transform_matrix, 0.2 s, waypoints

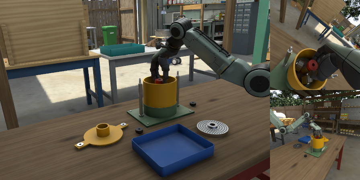R 755 10 170, 0 0 -100, 89 -45 0, 42, tips 18 25 148, 31 86 150, 9 87 150, -13 48 79. Camera 217 865 459, 60 -74 -32, -79 -62 -4
matrix: 0.446 0.895 -0.001 0.755 0.895 -0.446 0.003 0.010 0.002 -0.002 -1.000 0.170; gripper: 0.042; thumb: 0.018 0.025 0.148; index: 0.031 0.086 0.150; middle: 0.009 0.087 0.150; ring: -0.013 0.048 0.079

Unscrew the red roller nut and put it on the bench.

matrix: 0.446 0.895 -0.002 0.756 0.895 -0.446 0.001 0.015 0.000 -0.002 -1.000 0.170; gripper: 0.041; thumb: 0.019 0.026 0.149; middle: 0.008 0.087 0.150
